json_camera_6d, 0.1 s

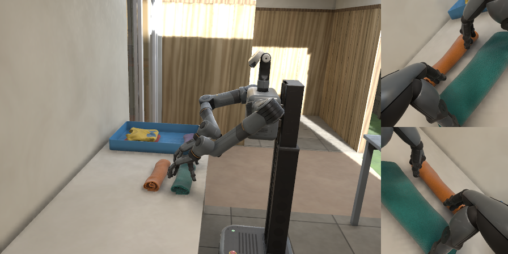R -22 195 1820, -5 95 31, -99 -1 -15, 96, tips 17 -12 122, 29 106 124, 6 106 125, -18 106 121. L -36 246 1659, -5 95 31, 92 16 -35, 96, tips 17 12 122, 29 -101 125, 6 -106 124, -18 -106 121. Base. Camera 1605, 3 -95 -30
{"right": {"position": [-0.022, 0.195, 1.820], "rotation": [0.138, 0.311, -0.940, -0.989, -0.008, -0.148], "gripper": 0.096, "thumb": [0.017, -0.012, 0.122], "index": [0.029, 0.106, 0.124], "middle": [0.006, 0.106, 0.125], "ring": [-0.018, 0.106, 0.121]}, "left": {"position": [-0.036, 0.246, 1.659], "rotation": [0.386, -0.264, 0.884, 0.921, 0.162, -0.354], "gripper": 0.096, "thumb": [0.017, 0.012, 0.122], "index": [0.029, -0.101, 0.125], "middle": [0.006, -0.106, 0.124], "ring": [-0.018, -0.106, 0.121]}, "base": [0.000, 0.000, 0.000]}

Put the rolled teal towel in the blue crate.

{"right": {"position": [-0.023, 0.211, 1.825], "rotation": [0.141, 0.305, -0.942, -0.989, -0.009, -0.151], "gripper": 0.096, "thumb": [0.017, -0.012, 0.123], "index": [0.029, 0.105, 0.124], "middle": [0.006, 0.105, 0.125], "ring": [-0.018, 0.105, 0.121]}, "left": {"position": [-0.037, 0.262, 1.665], "rotation": [0.385, -0.264, 0.884, 0.922, 0.162, -0.353], "gripper": 0.096, "thumb": [0.017, 0.012, 0.122], "index": [0.029, -0.105, 0.124], "middle": [0.006, -0.105, 0.124], "ring": [-0.018, -0.106, 0.121]}, "base": [0.000, 0.000, 0.000]}
